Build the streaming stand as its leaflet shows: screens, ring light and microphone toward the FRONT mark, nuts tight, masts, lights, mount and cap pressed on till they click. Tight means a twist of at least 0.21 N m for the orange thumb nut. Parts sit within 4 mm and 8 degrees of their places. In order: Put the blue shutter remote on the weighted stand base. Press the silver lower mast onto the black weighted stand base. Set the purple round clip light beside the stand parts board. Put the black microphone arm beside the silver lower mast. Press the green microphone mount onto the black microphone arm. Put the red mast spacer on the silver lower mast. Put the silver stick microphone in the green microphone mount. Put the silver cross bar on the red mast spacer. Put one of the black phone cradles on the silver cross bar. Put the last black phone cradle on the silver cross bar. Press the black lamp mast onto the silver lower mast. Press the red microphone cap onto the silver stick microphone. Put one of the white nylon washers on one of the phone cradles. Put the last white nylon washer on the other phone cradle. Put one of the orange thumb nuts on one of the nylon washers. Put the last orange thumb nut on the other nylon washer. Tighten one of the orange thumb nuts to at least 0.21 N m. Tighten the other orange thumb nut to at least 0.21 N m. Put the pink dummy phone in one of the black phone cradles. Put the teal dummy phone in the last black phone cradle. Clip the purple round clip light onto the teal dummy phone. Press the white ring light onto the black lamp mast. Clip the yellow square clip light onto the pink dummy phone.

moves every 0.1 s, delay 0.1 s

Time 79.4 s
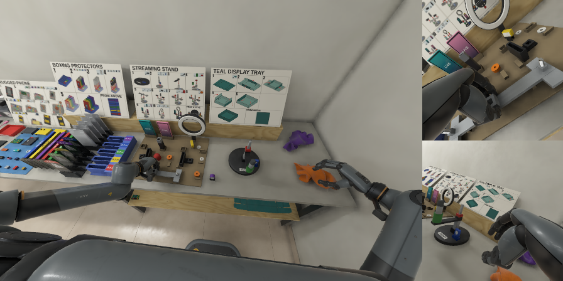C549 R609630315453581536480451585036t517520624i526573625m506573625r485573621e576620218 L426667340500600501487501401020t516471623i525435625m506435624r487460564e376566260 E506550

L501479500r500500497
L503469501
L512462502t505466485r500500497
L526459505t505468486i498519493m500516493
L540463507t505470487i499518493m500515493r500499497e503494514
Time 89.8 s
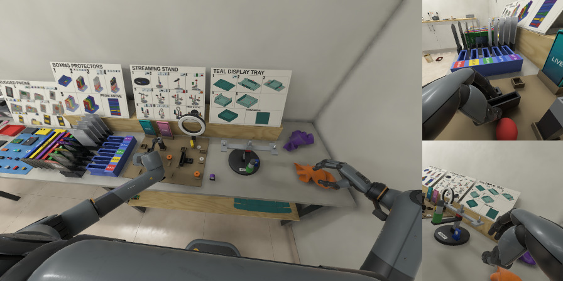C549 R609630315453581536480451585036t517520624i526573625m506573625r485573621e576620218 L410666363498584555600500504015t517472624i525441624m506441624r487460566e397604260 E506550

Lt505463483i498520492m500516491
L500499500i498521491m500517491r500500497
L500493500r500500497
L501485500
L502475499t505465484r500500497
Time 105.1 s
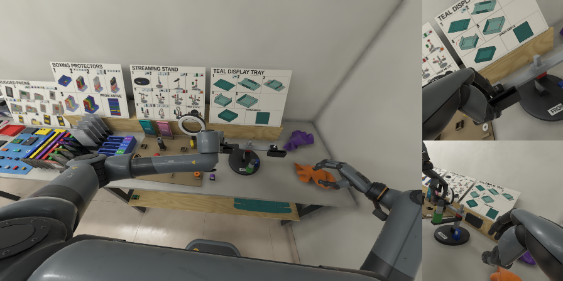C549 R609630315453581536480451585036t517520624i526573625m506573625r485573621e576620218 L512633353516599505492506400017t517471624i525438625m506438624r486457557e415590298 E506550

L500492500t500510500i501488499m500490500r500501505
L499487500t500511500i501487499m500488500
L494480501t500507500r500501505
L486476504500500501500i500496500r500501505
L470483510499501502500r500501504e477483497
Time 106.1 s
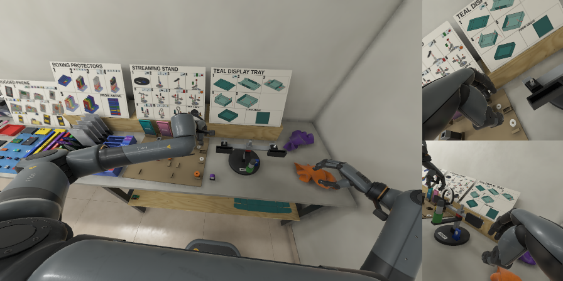C549 R609630315453581536480451585036t517520624i526573625m506573625r485573621e577620218 L488624361511599503490505401043t516483624i526424625m506424624r487460566e398579293 E506550

L446510518499501503500
L446510518499501503500
L446510518500500503500
L446510517500500503500
L449510516499501503500
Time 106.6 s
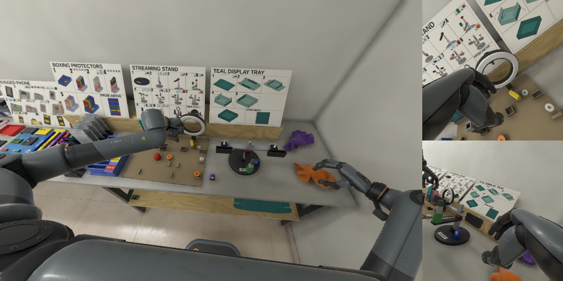C549 R609630315453581536480451585036t517520624i526573625m506573625r485573621e576620218 L457630372506600502489502401043t516483624i526424625m506424624r487460566e386569283 E506550

L452509516499501503500e494485496
L458510514500500503500e496490497
L465510512500500502500
L474513508
L482514506500500501500
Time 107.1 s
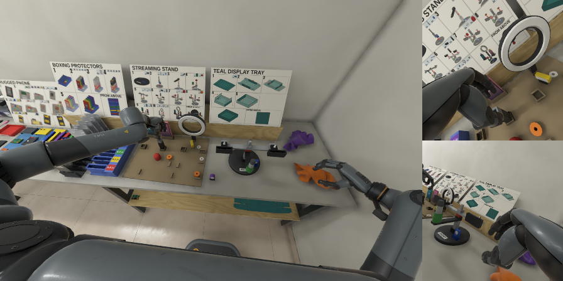C549 R609630315453581536480451585036t517520624i526573625m506573625r485573621e576620218 L432636380501600500487500401043t516483624i526424625m506424624r487460566e383564280 E506550

L491513502
L498510500500500501500
L501506500
hold
hold
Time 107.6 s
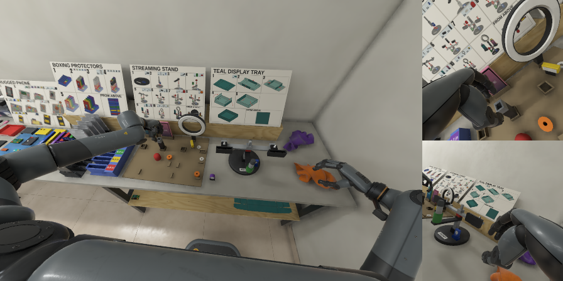C549 R609630315453581536480451585036t517520624i526573625m506573625r485573621e576620218 L428641381500600500487500401043t516483624i526424625m506424624r487460566e384566280 E506550

L499507500t500497500i500502500m500503500
L499515500501500500500t500491500i499508500m500508500
L499518500t500488500i499511500m500512500
L500516500t500489500i499512500m500512500
L500511500t500492500i499508500m500507500
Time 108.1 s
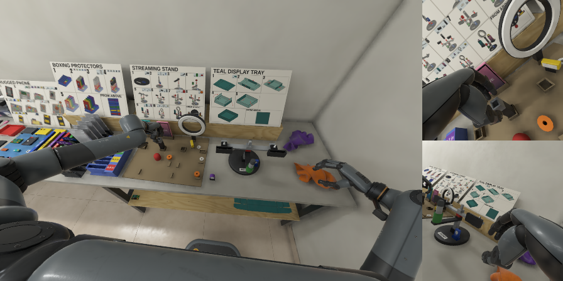C549 R609630315453581536480451585036t517520624i526573625m506573625r485573621e576620218 L427647382499600501487501401028t516476624i526430625m506431625r487460566e385569281 E506550

L501506499t501492498i500504499m500503499r500500499
L500504499t503478492i499509497m500509496r500500497
Lt505466484i499516494m500515492
Lt505466483i499517493m500517491r500500497
Lt505465483i498520492m500519491r500500497
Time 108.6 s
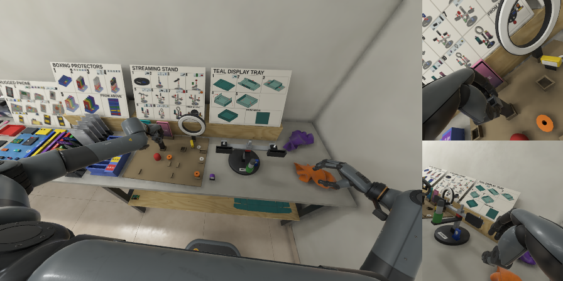C549 R609630315453581536480451585036t517520624i526573625m506573625r485573621e576620219 L427650382499600501487501401016t516468623i525436624m506436624r487460564e385571281 E506550

Lt505465484
Lr500500497
Li498519493m500518492
Lr500499497
L500501500
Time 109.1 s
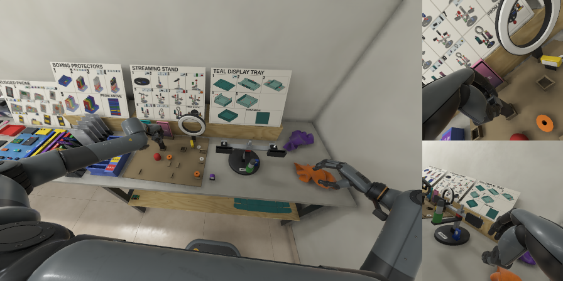C549 R609630315453581536480451585036t517520624i526573625m506573625r485573621e576620218 L427650382499600501487501401016t516469623i525437624m506437624r487460559e385571281 E506550

L500495500
L501487500r500499499
L505477499
L513470497
L527467495
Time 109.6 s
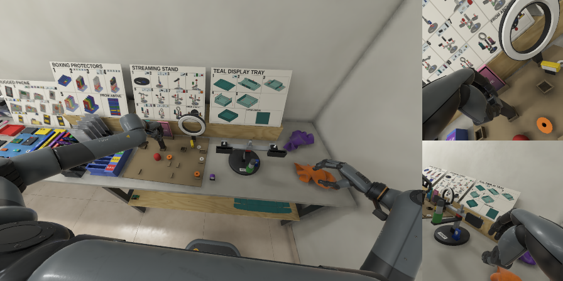C549 R609630315453581536480451585036t517520624i526573625m506573625r485573621e577620218 L429643381499600501487501401016t516469623i525436624m506437624r487458557e384569280 E506550

L541469494e503493508
L550473492500499500500e508499514
L554477491
L556479491
L556478491500499500500
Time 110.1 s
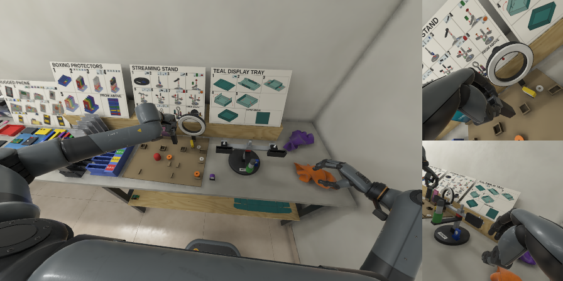C549 R609630315453581536480451585036t517520624i526573625m506573625r485573621e576620218 L454627377499600501488501401016t516469623i525436624m506437624r487458557e387567285 E506550

L555479491
L556479491e526507526
L556479491e530505527
L556479491e534504527
L555479491500499500500e537503526
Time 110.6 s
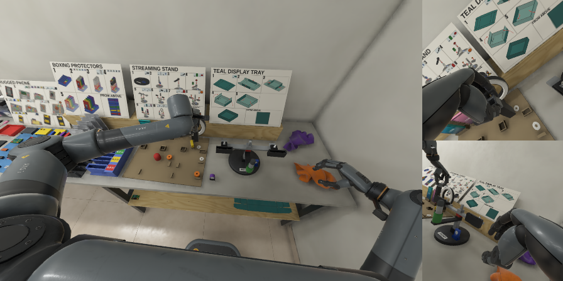C549 R609630315453581536480451585036t517520624i526573625m506573625r485573621e576620218 L485616371500600501489501401016t516469623i525436624m506437624r487458557e401572299 E506550

L555479490e540502525
L555479490e544499524
L556479491e546495522
L555479491
L555479491
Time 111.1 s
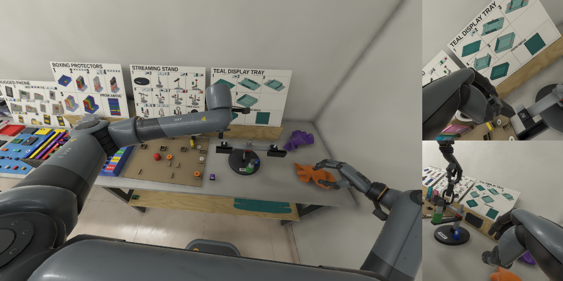C549 R609630315453581536480451585036t517520624i526573625m506573625r485573621e576620218 L516604366499600501490501400016t516469623i525436624m506437624r487458557e424572312 E506550

L553480491500499500500
L550483491
L545490492e541490503
L538497493501500499500e534493500
L525508495e522500498
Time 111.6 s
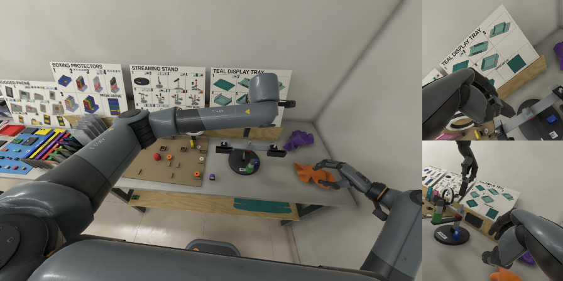C549 R609630315453581536480451585036t517520624i526573625m506573625r485573621e576620218 L543596361499600501491501400016t516469623i525436624m506437624r487458557e450567317 E506550

L513516498e511504498
L504517499
L501512500
L499506500
hold
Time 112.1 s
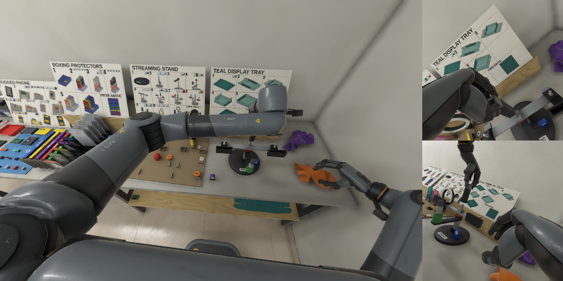C549 R609630315453581536480451585036t517520624i526573625m506573625r485573621e576620218 L549603360500600502491502400016t516469623i525436624m506437624r487458557e457568316 E506550

hold
hold
L499501500
L499503499
L499504499
L500504499
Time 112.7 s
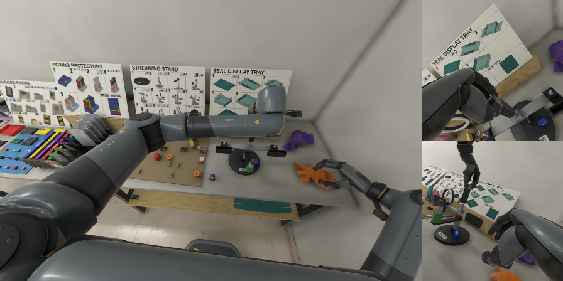C549 R609630315453581536480451585036t517520624i526573625m506573625r485573621e576620218 L549604360500600502491502400016t516469623i525436624m506437624r487458557e457569316 E506550

L500504500
L500504500
L500504500
L500505500
L500505500
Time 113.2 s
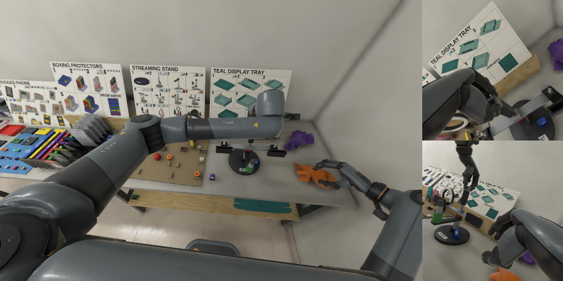C549 R609630315453581536480451585036t517520624i526573625m506573625r485573621e576620218 L549606360500600502491502400016t516469623i525436624m506437624r487458557e457570316 E506550

L499505500
L499505499
L500505499
L500505500
L500505500
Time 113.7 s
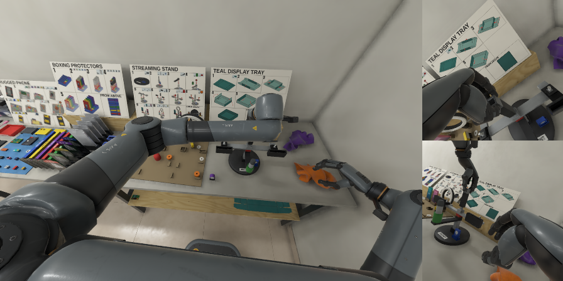C549 R609630315453581536480451585036t517520624i526573625m506573625r485573621e576620218 L549609360500600502491502400016t516469623i525436624m506437624r487458557e456571315 E506550

L500505500
L500505500
L500504499
L500504499
L500505499
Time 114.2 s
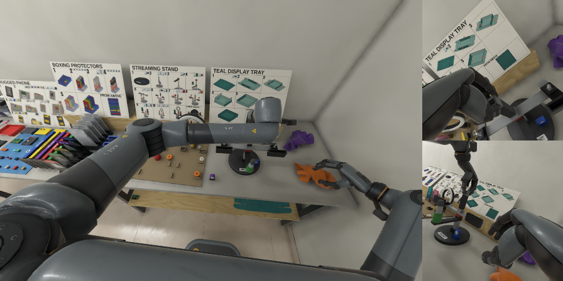C549 R609630315453581536480451585036t517520624i526573625m506573625r485573621e576620218 L549612360500600502491502400016t516469623i525436624m506437624r487458557e456572315 E506550

L499506500
L500508500
L500510500
L500500500t507465484m500519491r500499499
hold
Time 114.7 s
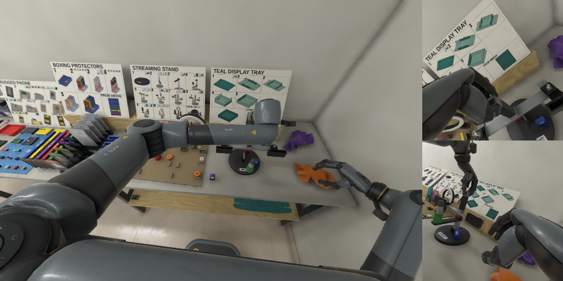C549 R609630315453581536480450585036t517520624i526573625m506573625r485573621e577620219 L549613360500600503491503400015t516468623i525436624m506437624r487458557e457573315 E506550

hold
hold
hold
hold
L500500500t503481494i499510497m500510496
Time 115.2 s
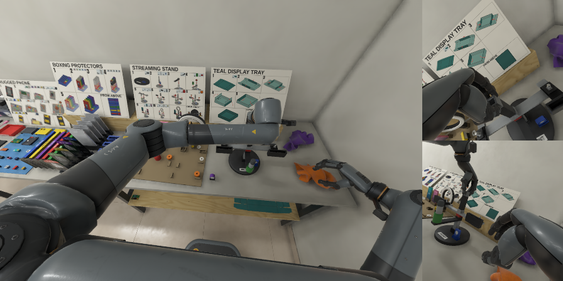C549 R609630315453581536480451585036t517520624i526573625m506573625r485573621e576620218 L549612360500600502491502400015t516469623i525436624m506437624r486457556e457573315 E506550

Lt500499500i500501500m500501500
L499499499t500501500i500499500m500499500
Lt500501500i500498500m500498500
L500499500t500501500i500498500m500498500
L500497500t500502500i500498500m500498500
L500492500t500510500i501492500m500492500r500502504
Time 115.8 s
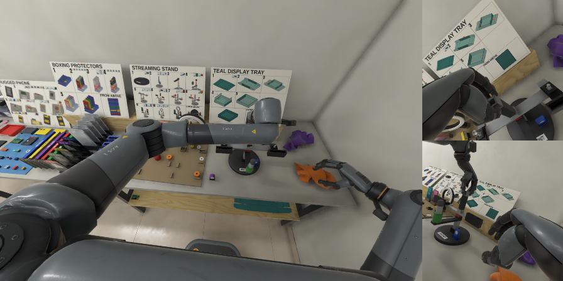C549 R609630315453581536480451585036t517520624i526573625m506573625r485573621e576620218 L548612360500600502491502400021t516471623i525434625m506434625r486457556e456573315 E506550

L498486500t501514500i501487500m500487500r500503506
L490482501500499500500t501516500i501485500m500485500r500502507
L480482501500497500500i501491500m500490500r500501506
L465494501500494500500r500500504
L452508502500491500500r500500503e462508498
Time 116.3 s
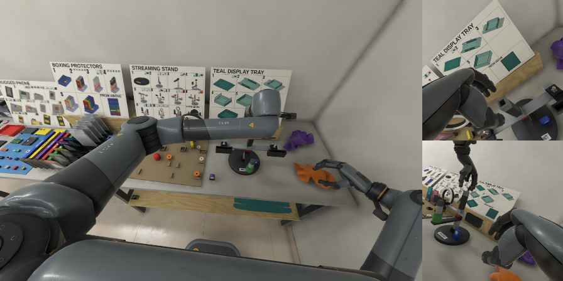C549 R609630315453581536480451585036t517520624i526573625m506573625r485573621e576620218 L544605360500600502493502400053t517488623i527418625m506418625r487460564e453571316 E506550

L446517502500490500500e457511494
L444521502499490500500e456513490
L444523502499490500500e456512487
L444523502500490500500e458510484
L445522502500490501500e460508482
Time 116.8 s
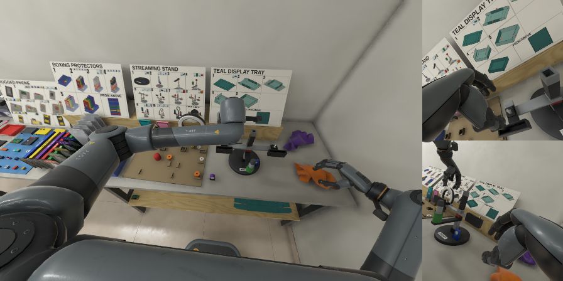C549 R609630315453581536480451585036t517520624i526573625m506573625r485573621e576620218 L515613361501600502511502401056t517490623i527418625m506417625r487460567e429577312 E506550

L445522501499490501500e462505481
L445523501499490500500e463503479
L445523502500489500500e464501477
L445522502500490500500
L445522502500490500500
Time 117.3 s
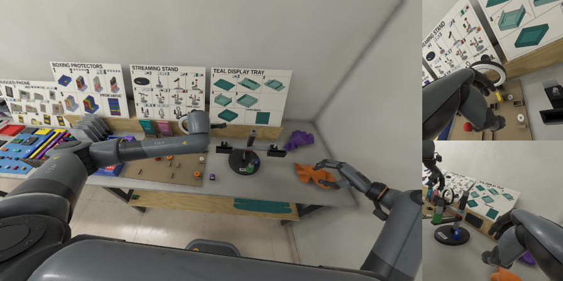C549 R609630315453581536480451585036t517520624i526573625m506573625r485573621e576620218 L485626363501600502531502405056t517490623i527418625m506417625r487460567e408580300 E506550

L444522502500490501500
L445522502500490500500e474493477
L445522502499490500500e477491479
L445522502499490500500e480492479
L447522502500490500500e483493480
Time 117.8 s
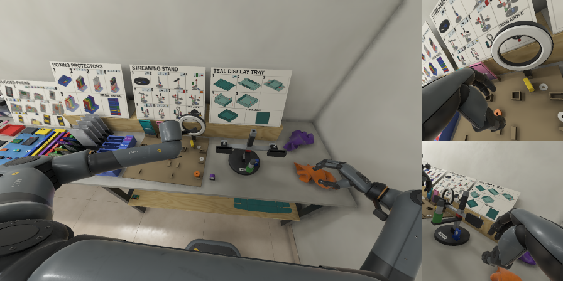C549 R609630315453581536480451585036t517520624i526573625m506573625r485573621e576620218 L454638364501600501548501412056t517490623i527418625m506417625r487460567e392577287 E506550

L451521501501491500500e487494484
L457519501500492500500
L464518501500493501500
L474518501500495501500
L482518500500497500500
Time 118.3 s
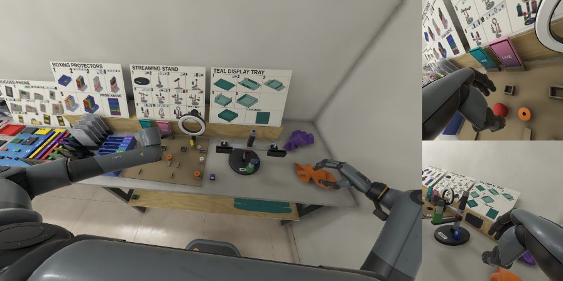C549 R609630315453581536480451585036t517520624i526573625m506573625r485573621e577620218 L428649365501600501562501421056t517490623i527418625m506417625r487460567e386575279 E506550

L491515500
L497511500
L501506500
L501502500
hold
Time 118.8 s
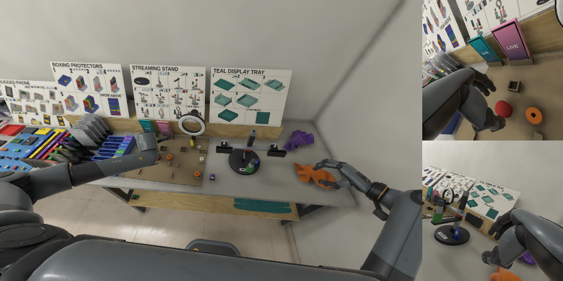C549 R609630315453581536480451585036t517520624i526573625m506573625r485573621e576620218 L423657366501600501564500423056t517490623i527418625m506417625r487460567e386577277 E506550

hold
L500509499500499500500t500493500i499506500m500506500
L500518498t500488500i499511500m500511500
L500521499t500487500i499512500m500512500
L500519500t500489500i499512500m500512500e506508503
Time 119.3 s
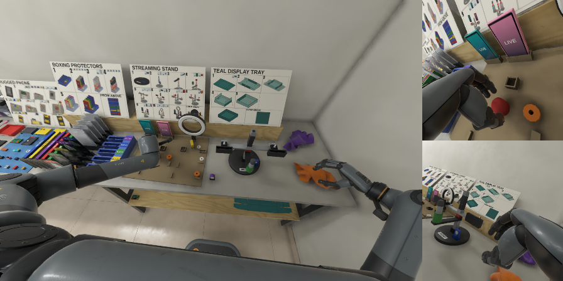C549 R609630315453581536480451585036t517520624i526573625m506573625r485573621e576620218 L423662365501600501564500424041t517482623i526425625m506424625r487460567e387580277 E506550

L499514500t500491500i499506500m500505500e504504502
L500508500t500503500i500501500
Lt501488497i499507498m500506498r500500499
Lt503473491i499515495m500513494r500500497
Lt504462485i498519493m500517492
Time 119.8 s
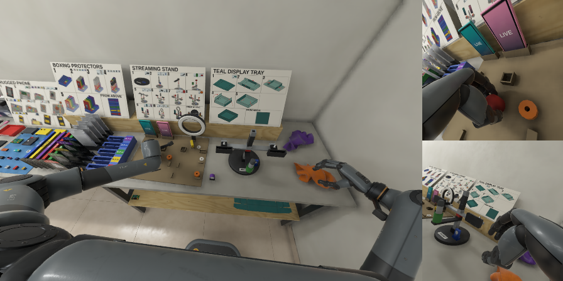C549 R609630315453581536480451585036t517520624i526573625m506573625r485573621e576620218 L423667365501600501564501424028t517477623i525432625m506432624r487460566e389583278 E506550

Lt504467488i499517495m500515494r500500497
Lt503473491i499514496m500513495r500500497
Lt503474492m500513496r500500497
Lt503475492i499514496r500500497
Lr500500497
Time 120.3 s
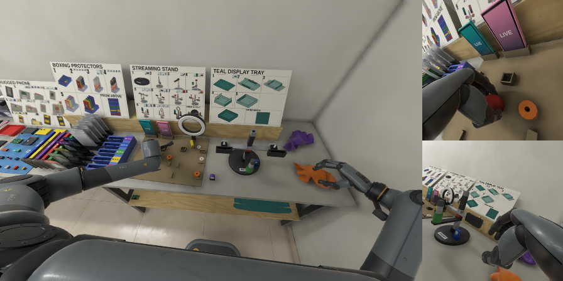C549 R609630315453581536480451585036t517520624i526573625m506573625r485573621e576620218 L423667365501600501564501424026t516475623i525433624m506432624r487460561e389583278 E506550

L500499500t503476493i499513497m500512496
L500494500t503477493r500499498
L502487499i499512497r500499498
L510480495500503500500t503479494m500511496
L520477489500506500500r500499499
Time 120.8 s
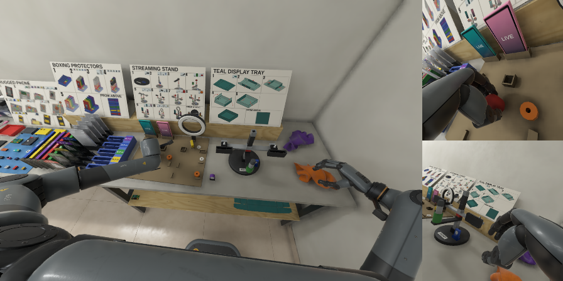C549 R609630315453581536480451585036t517520624i526573625m506573625r485573621e576620218 L424663365501600501564501423026t517475623i525433625m506432625r487459557e388581278 E506550

L532478482500509501500t503480494
L542479477500512501500t503477493i499513496m500512495r500499499e497494500
L548481475500514500500t503473491i499515495m500514494e499496503
L550481474500515500500t504469489i499517494m500516494
L551482473499515500500t504468488
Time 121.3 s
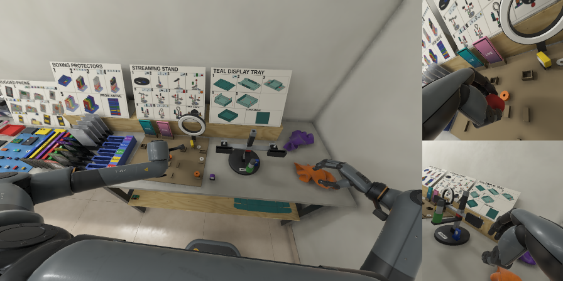C549 R609630315453581536480451585036t517520624i526573625m506573625r485573621e576620218 L445651353500600502546502411026t517475623i525433625m506432624r486458556e386577277 E506550

L551482473499515500500i499517494
L551482473500515500500e511508511
L551481474500515500500t503474492i499514496m500513495r500499500e514508514
L551481476500516500500t502479494i499511497m500511496e518511516
L552481479500516500500t502480494m500510496e522512519
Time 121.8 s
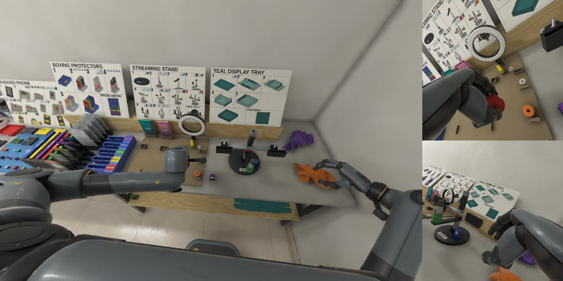C549 R609630315453581536480451585036t517520624i526573625m506573625r485573621e576620218 L473641338499600502519502402026t517475623i525433625m506433624r486457556e391582282 E506550

L554480483500516500500e528511523
L555479488500517500500e532509526
L555479494500518500500e535506527
L556478499500518500500t503478494m500511496e538501528
L556478501500517500500t503474492i499514496m500513495e540497528
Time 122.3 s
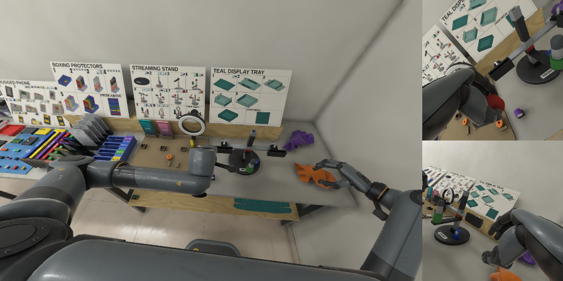C549 R609630315453581536480451585036t517520624i526573625m506573625r485573621e576620218 L504630331499600503486503401026t517475623i525433625m506432624r486457556e407588295 E506550

L555478501500517500500t504470490i499516495m500515494e540495525
L553479501500517500500t504467488i499517494m500516493e539492522
L550480501500516499500t504468488e537490518
L545483501500515499500e533491514
L539487501500513499500m500515494e529492511
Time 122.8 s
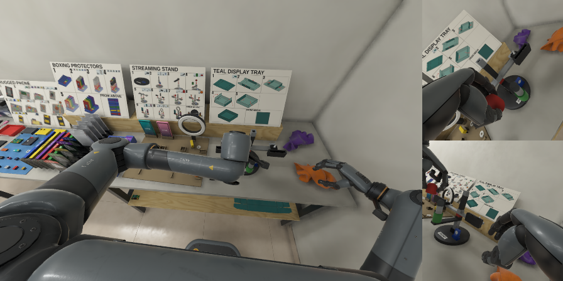C549 R609630315453581536480451585036t517520624i526573625m506573625r485573621e576620218 L533619331499600503455502411025t517475623i525434624m506433624r486457556e429584308 E506550

L531495501500510499500e522494507
L523502501501507499500t504470489i499516495
L512507501501504499500
L503509500t503473491i499514496m500513495
L499506500t503477493i499512496m500512496
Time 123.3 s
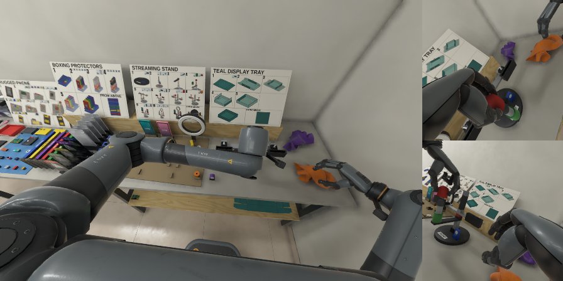C549 R609630315453581536480451585036t517520624i526573625m506573625r485573621e576620218 L546618331499600504443503418025t517475623i525433625m506433624r486457556e441581312 E506550

Lt502480495i499511497m500510497
hold
hold
L500501500t502480494
L500503500501500499500
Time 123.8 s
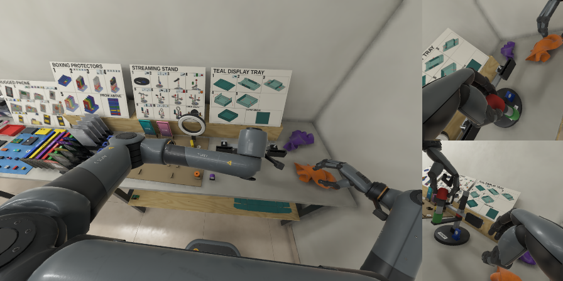C549 R609630315453581536480451585036t517520624i526573625m506573625r485573621e576620218 L546619331500600504443503418026t517475623i525433625m506432625r486457556e441582311 E506550

L500504500t503479494m500511496
L500504500t503477493i499512496
L500505501t503476492i499513496m500512495
L500505500
L500506500
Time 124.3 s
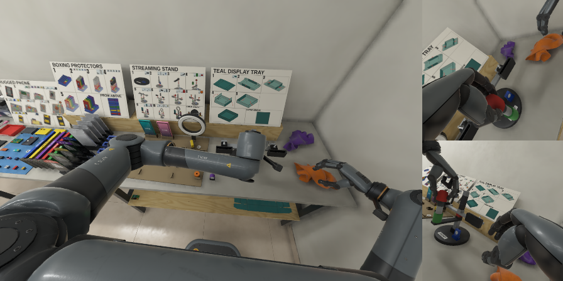C549 R609630315453581536480451585036t517520624i526573625m506573625r485573621e576620218 L546622332500600505443504418026t517475623i525433624m506433624r486457556e440583311 E506550

L500508500t503475492
L500509500
L500509500
L500507500
L500505500t502476493
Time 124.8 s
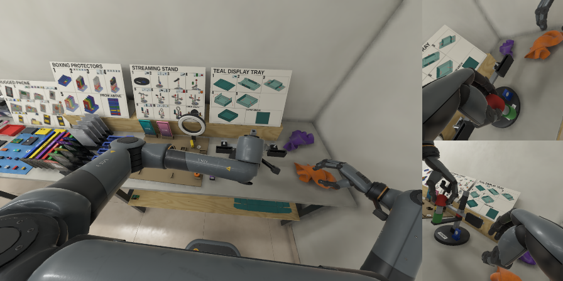C549 R609630315453581536480451585036t517520624i526573625m506573625r485573621e576620218 L546626332500600505443504418026t517475623i525433624m506433624r486457556e440585310 E506550

L500506500
L500508500t503475492m500512495
L499507500t503471490i499515495m500514494
Lt504468488i499517495m500515494
L500502501t504466486i499518494m500516493
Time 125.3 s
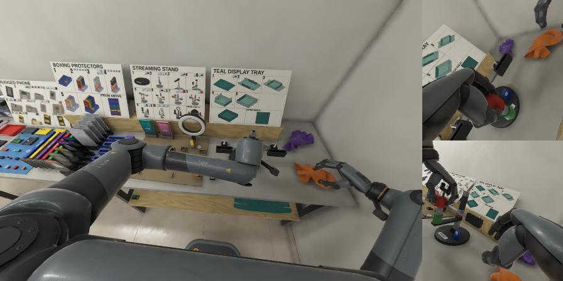C549 R609630315453581536480451585036t517520624i526573625m506573625r485573621e577620219 L547628332501600505443505418025t517475623i525434624m506433624r486457556e440586310 E506550

L500500501t504465486
L500500500t504466487
Lt504467487
L499501500t504468488i499517495m500516494
hold
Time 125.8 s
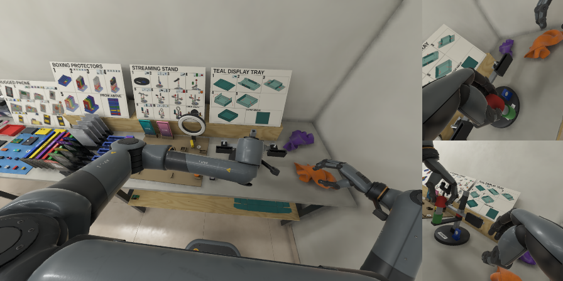C549 R609630315453581536480451585036t517520624i526573625m506573625r485573621e576620218 L547627332501600505443505418025t517475623i525434624m506433624r486457556e440586309 E506550

hold
L500502500t503470489i499516495m500515494
L500504500
L499505500t503471490
L499507500
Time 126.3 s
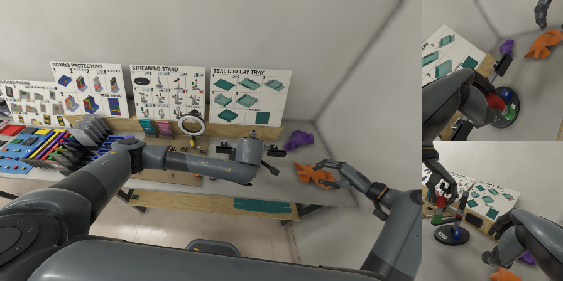C549 R609630315453581536480451585036t517520624i526573625m506573625r485573621e576620219 L547628332501600505443505418025t517475623i525433625m506432624r486457556e440586309 E506550

L499508501i499515495m500514495
L499509501500500501500
L499509501
L500500501500500500500
hold
